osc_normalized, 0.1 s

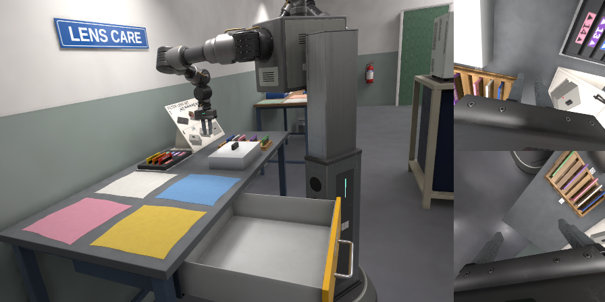R 463 -172 1125, 0 -1 -100, 1 100 -1, 110. L 492 247 957, 0 0 -100, 82 58 0, 22. Base. Camera -895 945 1288, 83 -48 -28, -52 -85 -10

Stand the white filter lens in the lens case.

[0.000, 0.000, 0.000, 0.000, 0.000, 0.000, -1.00, -0.004, -0.127, 0.001, 0.000, 0.000, 0.000, 0.60, 0.000, 0.000, 0.000]
